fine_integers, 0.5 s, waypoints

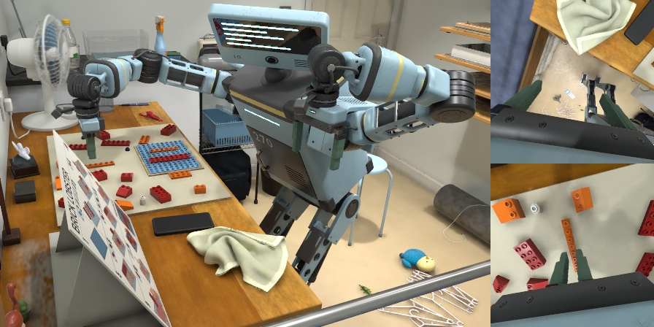R 622 -257 55, 0 0 -100, -22 -98 0, 16. L 333 384 227, 0 0 -100, 0 -100 0, 110. Base. Camera 1057 1035 645, -57 -71 -42, -79 61 5
62164,-25687,5537,-31200,3484,35,1554,33331,38444,22747,31416,3,6,11000,0,0,0

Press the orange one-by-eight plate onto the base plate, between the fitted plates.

62090,-25695,2991,-31234,3551,16,1554,33337,38444,22747,31416,-1,12,11000,-6,-12,-1
